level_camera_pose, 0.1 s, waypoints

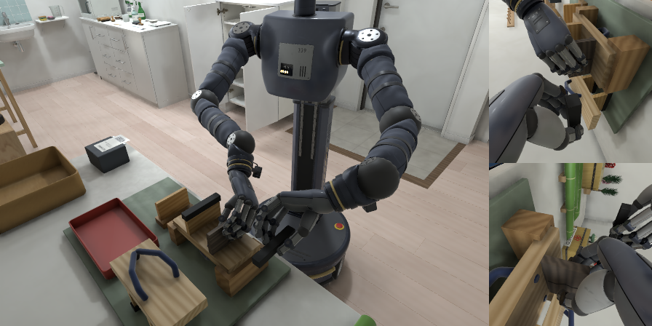R -69 534 522, -59 58 -56, 68 0 -73, 23, tips 15 28 124, 21 67 125, 4 67 125, -12 65 122, -28 68 109. L 36 471 420, -58 60 -55, 68 0 -73, 16, tips 15 -31 125, 21 -62 125, 4 -62 125, -12 -74 122, -28 -75 109. Base. Camera 661, -3 55 83, 100 5 0
R483634381441558444568500427023t500500500i500500500m500500500r500500500l500500500 L509618355442560445568500427016t500500500i500500500m500500500r500500500l500500500 B500500500

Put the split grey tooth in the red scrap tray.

R483633381441558444568500427017t500504500i500496500m500496500r500495500l500494500 L509618355441560446568500427001t500496499i500503499m500502499 B500500501
